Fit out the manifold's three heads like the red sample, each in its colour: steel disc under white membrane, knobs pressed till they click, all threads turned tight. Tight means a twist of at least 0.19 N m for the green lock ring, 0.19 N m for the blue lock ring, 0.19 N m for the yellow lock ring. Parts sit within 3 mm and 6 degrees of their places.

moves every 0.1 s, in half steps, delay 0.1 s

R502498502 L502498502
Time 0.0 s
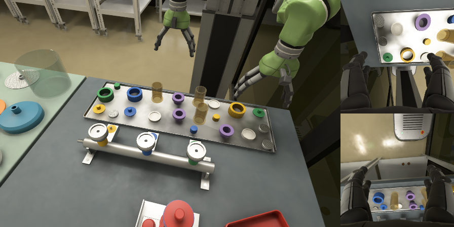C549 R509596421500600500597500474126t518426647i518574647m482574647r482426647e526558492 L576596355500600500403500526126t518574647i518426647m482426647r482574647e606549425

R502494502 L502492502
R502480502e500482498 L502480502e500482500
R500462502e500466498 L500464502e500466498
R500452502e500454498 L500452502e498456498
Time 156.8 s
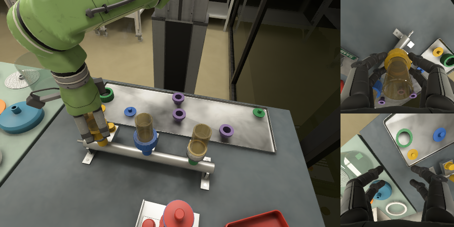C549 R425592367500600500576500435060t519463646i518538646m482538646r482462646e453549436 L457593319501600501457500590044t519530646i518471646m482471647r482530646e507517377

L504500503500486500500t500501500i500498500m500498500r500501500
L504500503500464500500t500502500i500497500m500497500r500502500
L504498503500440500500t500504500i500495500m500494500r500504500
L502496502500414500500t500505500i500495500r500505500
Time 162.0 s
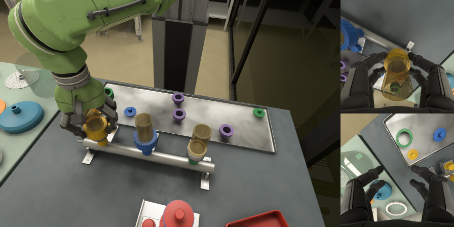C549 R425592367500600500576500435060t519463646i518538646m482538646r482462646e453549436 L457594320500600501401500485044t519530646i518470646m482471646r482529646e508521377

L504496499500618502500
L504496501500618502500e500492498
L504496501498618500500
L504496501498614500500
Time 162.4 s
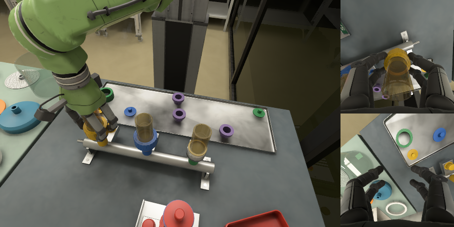C549 R425592367500600500576500435060t519463646i518538646m482538646r482462646e453549436 L457594320500600501423499564044t519530646i518470646m482471646r482529646e507519377

L504496501500596500500
L504496501500570500500
L502496500500538500500
hold
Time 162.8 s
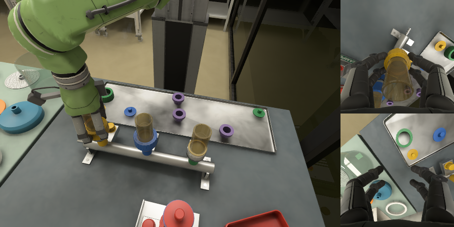C549 R425592367500600500576500435060t519463646i518538646m482538646r482462646e453550436 L457594319501600500474500597044t519530646i518470646m482471646r482529646e507517377

hold
Li500515496m500515496r500485496
Lt500495499i500507499m500507499r500493499
Lt500501500i500500501m500500501r500500501
L504496501500494502500i500499500m500499500r500501500
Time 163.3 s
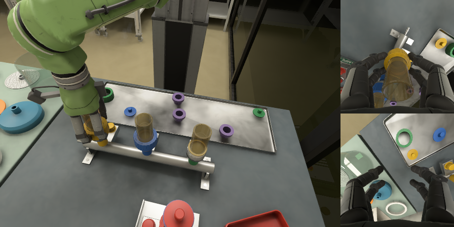C549 R425592367500600500576500435060t519463646i518538646m482538646r482462646e453550436 L457594319501600501477500597045t519531646i518470647m482471647r482530647e507516376

L504498503500486500500t500501500i500498500m500498500r500501500
L502498502500466500500t500501499i500498499m500498499r500502499
L502498502500442500500t500503500i500497500m500497500r500503500
L504498503500414500500i500496500m500497500r500504500
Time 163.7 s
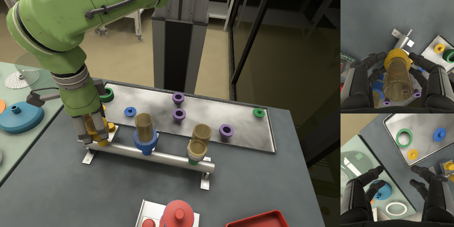C549 R424592367500600500576500435060t519463646i518538646m482538646r482462646e453550436 L457594319501600501454499589050t519533646i518468646m482468647r482533647e507517376

L505498503498392500500i500497500r500503500
L505498503498382500500m500497500
L503498505500380500500
L504498503500382500500
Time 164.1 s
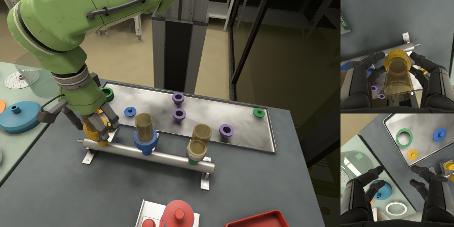C549 R425592367500600500576500435060t519463646i518538646m482538646r482462646e453550436 L457594319500600501404500528055t519535646i518465646m482465647r482535647e507521377

L504498503500382500500t499501500
L504498503500380500500
L504498503500380500500
L504498503498382500500i500499500
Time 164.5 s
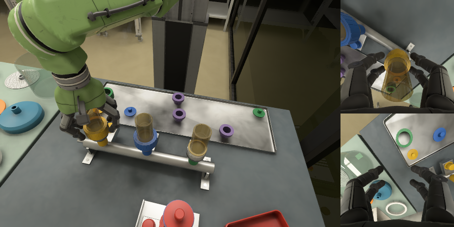C549 R425592367500600500576500435060t519463646i518538646m482538646r482462646e453550436 L457594319500600501411500455055t518536646i518465646m482465647r482536647e508522377

L503498505498382500500
L503498505500380500500
L504498503500380500500
L504498503500380500500
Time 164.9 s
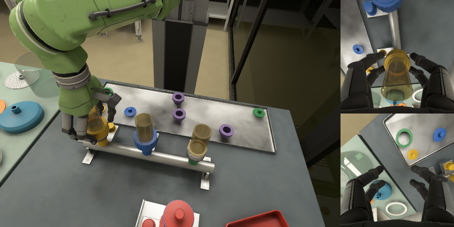C549 R425592367500600500576500435060t519463646i518538646m482538646r482462646e453550436 L457594319500600500476500403056t518536646i518464646m482465647r482536647e508525378

L504498503500382500500
L504498503500382500500
L504498503500380500500
L504498503498380500500
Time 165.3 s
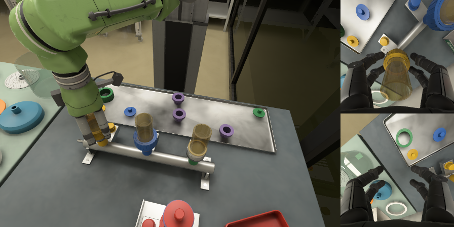C549 R425592367500600500576500435060t519463646i518538646m482538646r482462646e453550436 L457594319500600500557500418056t518536646i518464646m482465647r482536647e508526378

L504496503498382500500
L503498505500382502500
L504498503500384502500
L504498503500402500500
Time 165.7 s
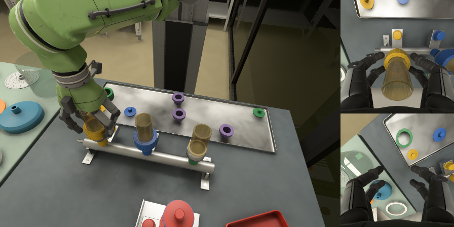C549 R425592367500600500576500435060t519463646i518538646m482538646r482462646e453550436 L457594319500600499600500500056t518536646i518464646m482465647r482536647e508527378

L504496501500426500500
L504498503500458500500
hold
hold
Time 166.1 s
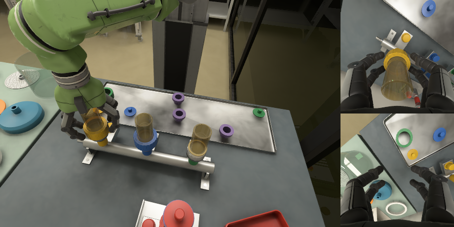C549 R425592367500600500576500435060t519463646i518538646m482538646r482462646e453550436 L457594319501600500594500534056t518536646i518464646m482465647r482536647e508526378

hold
Lt500495500i500505500m500505500r500495500
L504498503500504500500
L504498503500508500500t500495500m500505500r500495500
L504498503500516500500t500495500i500505500m500505500r500495500
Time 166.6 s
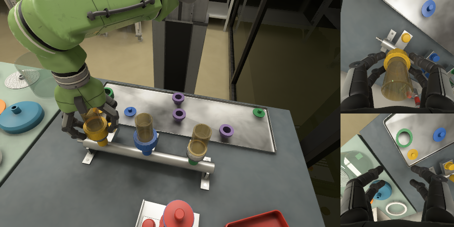C549 R425592367500600500576500435060t519463646i518538646m482538646r482462646e453550436 L457594319501600500595499533049t518532647i518468646m482468647r482532647e508526378

L504498503500538500500t501500500i500505500m500501500r500495500
L504498503500562500500t500501500i500500501r500499500
L504498503500588502500t500495499i500506499m500507498r500494498
L504498503500606502500t500490498i500512497m500514497r500488497
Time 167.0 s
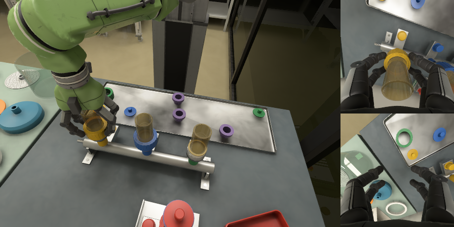C549 R425592367500600500576500435060t519463646i518538646m482538646r482462646e453550436 L457594319501600500600499500048t519532647i518468647m482469647r482530647e508526378

L504498503500616500500t500487497i500518495m500519495r500482495
L504498503500620500500
L504498503500620500500
L505496503500618500500
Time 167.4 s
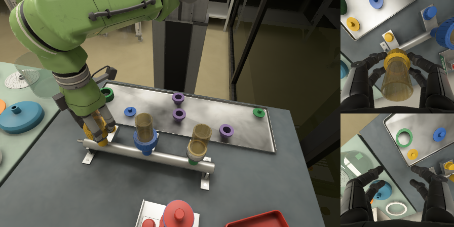C549 R425592367500600500576500435060t519463646i518538646m482538646r482462646e453550436 L457594319500600500559500419043t519529646i518470646m482471646r482528646e508526378

L505496503500618500500
L505498503500620500500
L505498503500620500500
L505496503500618500500
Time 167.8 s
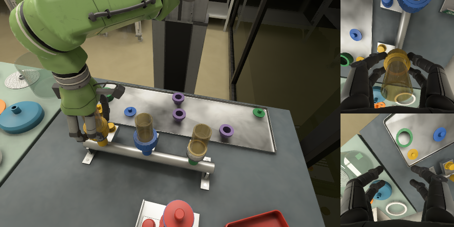C549 R424592367500600500576500435060t519463646i518538646m482538646r482462646e453550436 L457594319500600500488500401043t519529646i518470646m482471646r482529646e508525378

L506496501500618500500
L506498501500618500500
L506496501500618502500
L506496501500618502500
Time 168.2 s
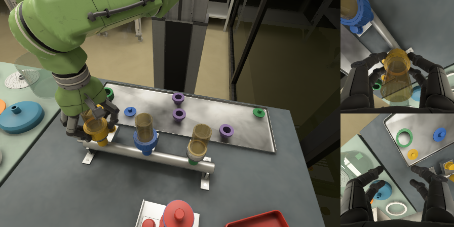C549 R424592367500600500576500435060t519463646i518538646m482538646r482462646e453550436 L457594319500600501412500452043t519529646i518470646m482471646r482529646e508523377

L504496501500618500500
L504496501500618500500
L504496501500620500500
L504496501500620500500
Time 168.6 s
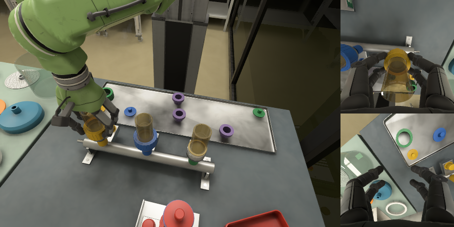C549 R425592367500600500576500435060t519463646i518538646m482538646r482462646e453550436 L457594320500600501406500535043t519529646i518471646m482471646r482529646e507520377

L504496501500618500500e500490498
L504496501500616502500
L504496501500598502500
L504496501500574500500
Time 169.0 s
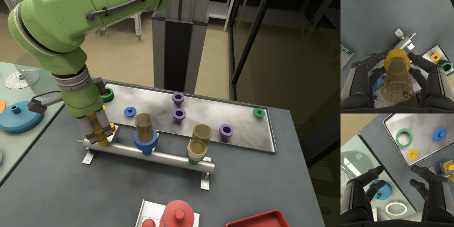C549 R425592367500600500576500435060t519463646i518538646m482538646r482462646e453550436 L457594319500600501453499588043t519529646i518471646m482471646r482529646e507519377

L504496501498542500500
hold
hold
hold
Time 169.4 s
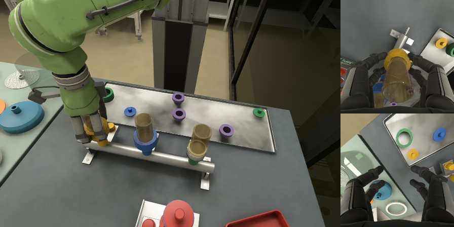C549 R425592367500600500576500435060t519463646i518538646m482538646r482462646e453550436 L457594319501600500477500597043t519529646i518471646m482471646r482529646e507518377

L504496501500498500500t500494499i500508498m500509498r500491498
L504496501500496500500t500499500i500500501m500500501r500499500
L504496501500494500500t500501500i500499500m500499500r500501500
L504496503500488500500t500501500i500498500m500498500r500501500
L504498503500466500500t500502500i500498500m500498500r500502500
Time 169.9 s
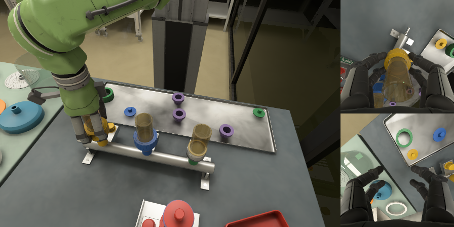C549 R425592367500600500576500435060t519463646i518538646m482538646r482462646e453550436 L457594319501600501475500597046t519531647i518470647m482470647r482531647e507517376

L504498503500442500500t500502500i500497500m500497500r500502500
L504498503500412502500t500504500i500495500m500495500r500505500
L504498503498392500500i500496500r500505500
L504498503500382500500
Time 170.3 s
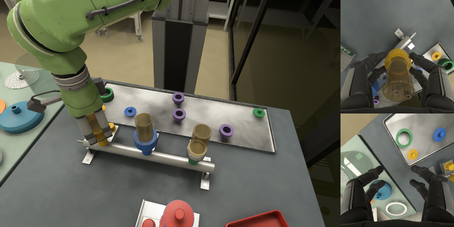C549 R425592367500600500576500435060t519463646i518538646m482538646r482462646e453550436 L457594319500600501440499580052t519534647i518467647m482467647r482533647e507519377

L501498504500380500500t499501500r500501500
L503498505500378500500
L504498503498378500500
L505498503500378500500
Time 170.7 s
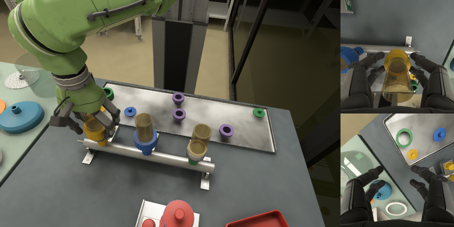C549 R425592367500600500576500435060t519463646i518538646m482538646r482462646e453550436 L457594319500600501400500506056t518536647i518464647m482464647r482536647e508522377

L504498503500380500500
L504498503500380500500
L503498505500380500500
L503498505500378500500
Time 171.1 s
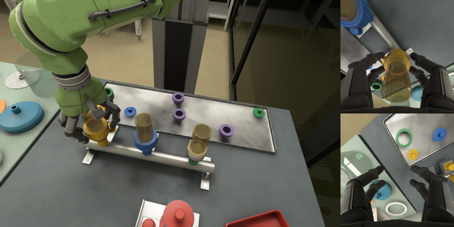C549 R425592367500600500576500435060t519463646i518538646m482538646r482462646e453550436 L457594319500600501431500428056t518536647i518464647m482464647r482536647e508524377

L504498503498378500500
L504498503498380500500
L504500503500378500500
L504496503500378500500
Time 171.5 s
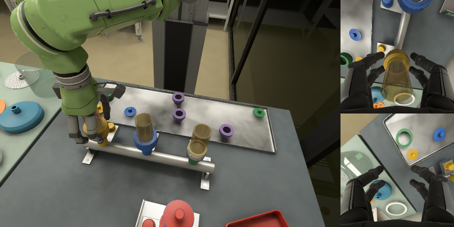C549 R425592367500600500576500435060t519463646i518538646m482538646r482462646e453550436 L457594319500600499511499401056t518536647i518464647m482464647r482536647e508527378

L504498503500380500500
L504498503500380502500
L504498503500378502500
L504498503500378500500
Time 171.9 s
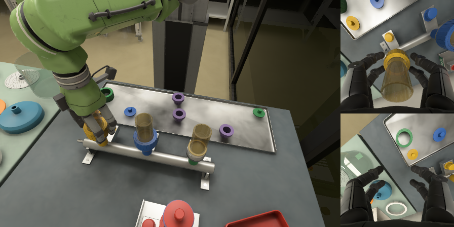C549 R425592367500600500576500435060t519463646i518538646m482538646r482462646e453550436 L457594319500600499583500444056t518536647i518464647m482464647r482536647e508527378

L504496503500382500500
L504496503500402500500
L504500503500426500500
L504498501500458500500
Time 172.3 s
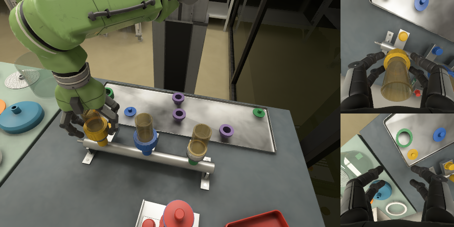C549 R425592367500600500576500435060t519463646i518538646m482538646r482462646e453550436 L457594319501600500597500522056t518536647i518464647m482464647r482536647e508527378

L504498503
hold
hold
hold
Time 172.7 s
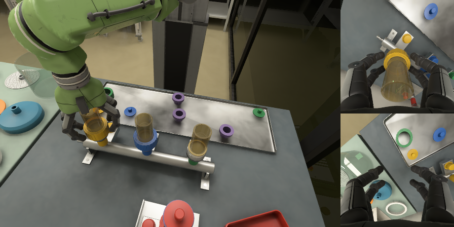C549 R425592367500600500576500435060t519463646i518538646m482538646r482462646e453550436 L457594319501600500592499540056t518536647i518464647m482464647r482536647e508526378

Lt500497500i500503500m500503500r500497500
L504498503500502500500t500495500i500505500m500505500r500495500
L504500503500508500500t500495500m500505500r500495500
L504500503500516502500t500495500i500505500m500505500r500495500
L504500503500538502500t500495500i500505500m500506500r500495500
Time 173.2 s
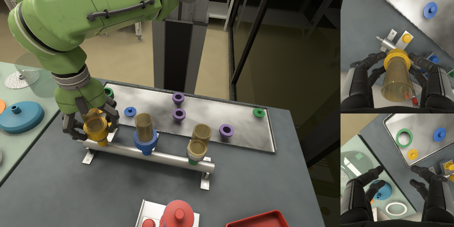C549 R425592367500600500576500435060t519463646i518538646m482538646r482462646e453550436 L457594319501600500593499536048t518532647i518468647m482468647r482532647e508526378

L504498503500562500500t501500500i500501500m500502500r500495500
L504498503500586500500t500498499i500502499m500502499r500498499
L504498503500604500500t500494498i500509498m500509498r500492498
L504498503500614500500t500489497i500515496m500515496r500486496
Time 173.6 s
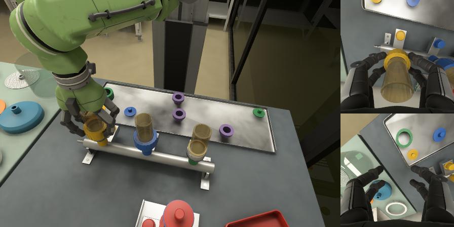C549 R425592367500600500576500435060t519463646i518538646m482538646r482462646e453550436 L457594319500600500599500488046t519531647i518469647m482470647r482530647e508526378

L504498503500616500500t500487497i500519495m500519495r500483495
L504496503500616500500
L505496503500616500500r500484496
L505496503500616502500
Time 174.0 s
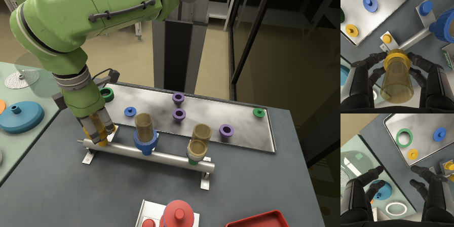C549 R424592367500600500576500435060t519463646i518538646m482538646r482462646e453550436 L457594319500600500558500419043t519529646i518470646m482471646r482528646e508526378

L505496503500616502500
L505496503500616500500
L505496503498618500500
L506496501500616500500
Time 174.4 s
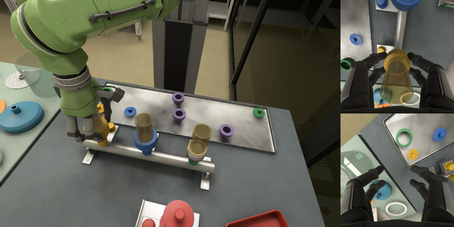C549 R424592367500600500576500435060t519463646i518538646m482538646r482462646e453550436 L457595319500600500478500402042t519529646i518471646m482471646r482529646e508525378

L506496501500616500500
L506496501500616500500
L504496501500616502500
L504496501500616500500e501490496
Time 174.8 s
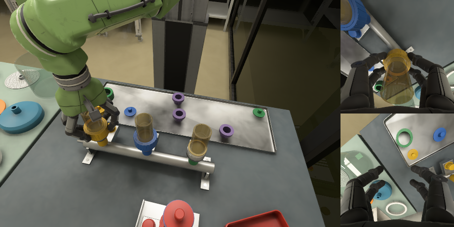C549 R424592367500600500576500435060t519463646i518538646m482538646r482462646e453550436 L457595319500600501413500450042t519529646i518471646m482471646r482529646e508523377

L506496501500614500500
L504496501500604500500
L504496501500588500500
L504494501500564500500
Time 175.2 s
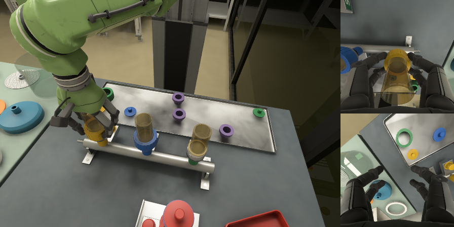C549 R425592367500600500576500435060t519463646i518538646m482538646r482462646e453550436 L457595319500600501403500525042t519529646i518471646m482472646r482529646e508522377

L504494501500546500500
L504496501500536500500
L504496501498530502500
L504494501498524502500
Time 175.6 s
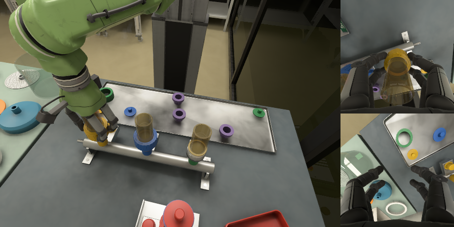C549 R425592367500600500576500435060t519463646i518538646m482538646r482462646e453550436 L457595319500600501416500555042t519529646i518471646m482472646r482529646e507520377

L504494501500516500500i501516496m501516495r501483495
L504496501500512500500
L504498503500500500500
hold
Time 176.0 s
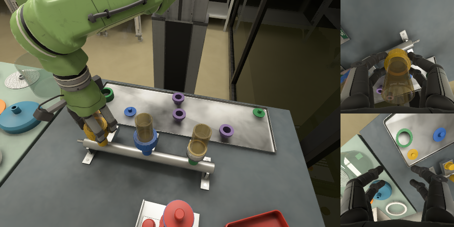C549 R425592367500600500576500435060t519463646i518538646m482538646r482462646e453550436 L457595319500600501422499562042t520529646i518471646m482472646r482529646e507520377

Li501516496m501515496r501483496
Li501516496m501516496r501483496
Li501516496m501516496r501483496
Lt499490497i501514496m501514496r501486496
Lt499496499i501506499m501506499r501494499
Lt500501500i500499500m500499500r500501500
Lt500501500r500501500
Lt500502500i500498500m500498500r500501500
Lt500502500i500498500m500498500r500502500
L504496503t500504500i500495500m500495500r500504500
L504486503t499508500i500493500m500491500r500508500
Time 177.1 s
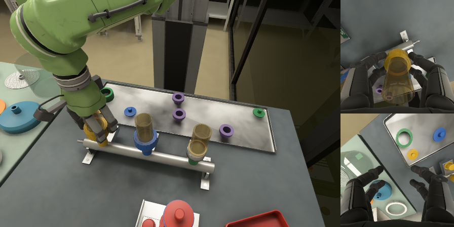C549 R425592367500600500576500435060t519463646i518538646m482538646r482462646e453550436 L457595319500600501421500561047t520532646i518468646m482469647r482532647e507520377

L504472503t499506500i500495500r500506500
L504448503i500497500m500496500
L504424503r500501500
L503410505t499500500
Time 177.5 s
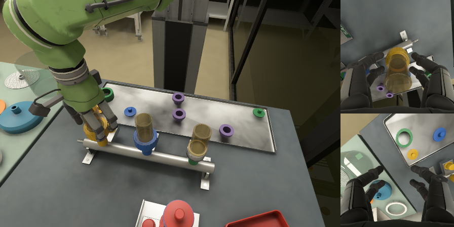C549 R425592367500600500576500435060t519463646i518538646m482538646r482462646e453550436 L457589319500600501421500561059t519538646i518463646m482462647r482538647e508519377

L503406505
L504414503500490500500
L504424501500476500500
L505442503502452500500
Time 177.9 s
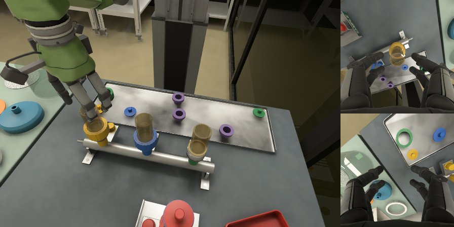C549 R425592367500600500576500435060t519463646i518538646m482538646r482462646e453550436 L457569319499600500418499557060t518538646i518463646m482462647r482538647e508511378

L504452503500426500500
L504466503500408498500
L502472502500398500500
L504482503500394500500
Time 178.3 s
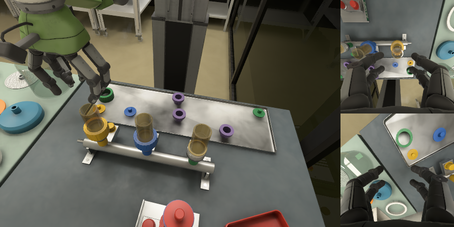C549 R425592367500600500576500435060t519463646i518538646m482538646r482462646e453550436 L457561319500600500401499515060t518538646i518463646m482462647r482538647e508509377

L504488503500394500500
L504496503500394500500
L504498503500394500500
L507502506500394500500
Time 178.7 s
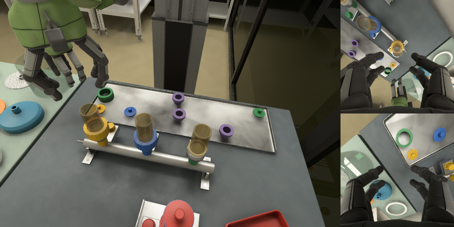C549 R425592367500600500576500435060t519463646i518538646m482538646r482462646e453550436 L457558319499600500424499435060t518538646i518463646m482462647r482538647e507513377

L513504505500394500500
L531510510500394500500
L550510514500392500500
L575514522500394500500
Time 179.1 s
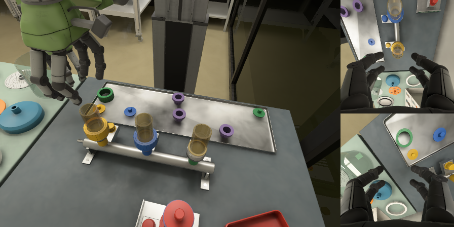C549 R424592367500600500576500435060t519463646i518538646m482538646r482462646e453550436 L460559320500600499481499402060t518538646i518463646m482462647r482538647e509517377

L597514526500396500500
L614516532502408500500
L622514533502422500500
R508488500 L626516534502444498500
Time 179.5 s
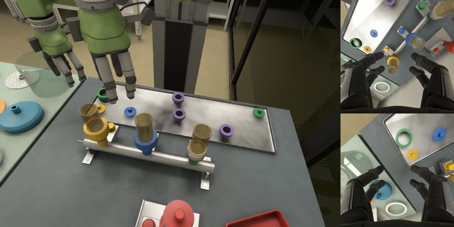C549 R425592367500600500576500435060t519463646i518538646m482538646r482462646e453550436 L477562325499600499552499415060t518538646i518463646m482462647r482538647e520529384

R513478497 L626516534502464498500
R526466493 L624516532502482498500
R537458487 L624516532
R546452483 L624516532
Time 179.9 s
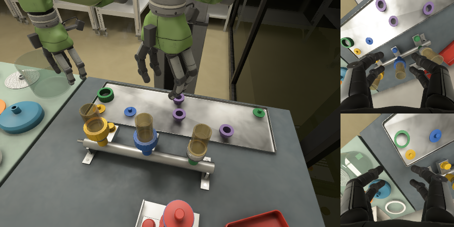C549 R427588366500600500576500435060t519463646i518538646m482538646r482462646e454548435 L503566332499600499575500434060t518538646i518463646m482462647r482538647e537532396

R551452482 L624516534
R551452482e504484491 L620514533e552494556
R546454483 L610514529
R533458486e502484488 L583510523500500498500e528506532
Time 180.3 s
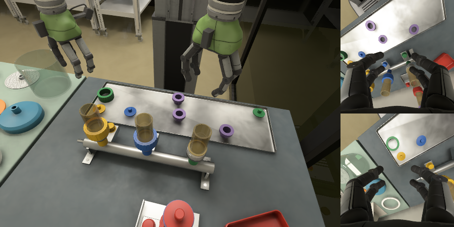C549 R437578362499600500576501435060t519463646i518538646m482538646r482462646e455543432 L528569338499600499576500435060t518538646i518463646m482462647r482538647e549534408

R522468494 L556510516
R511480498 L529504508
hold
R500498502
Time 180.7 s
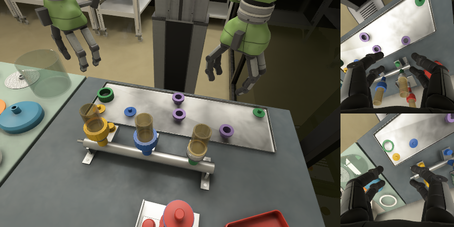C549 R442571360499600500576501435060t519463646i518538646m482538646r482462646e456537430 L541571342499600499576500435060t518538646i518463646m482462647r482538647e554536413

hold
hold
hold
hold
R500498502 L497500504
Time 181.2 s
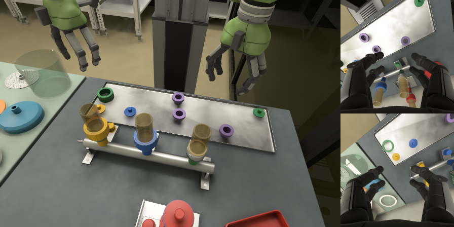C549 R442571360500600500576500435060t519463646i518538646m482538646r482462646e456536430 L541571342500600499576500435060t518538646i518463646m482462647r482538647e554535413

hold
hold
R500500502
hold
B499503502
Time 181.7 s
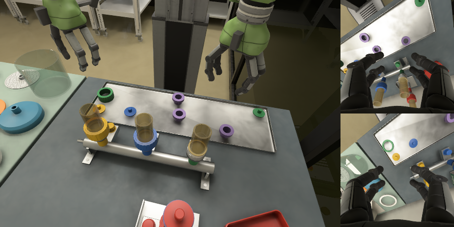C549 R442571360500600500576500435060t519463646i518538646m482538646r482462646e456536430 L540571342500600499576500435060t518538646i518463646m482462647r482538647e554535413

B495512511
B490527525
B484539537
L522500504500500502500 B482545541
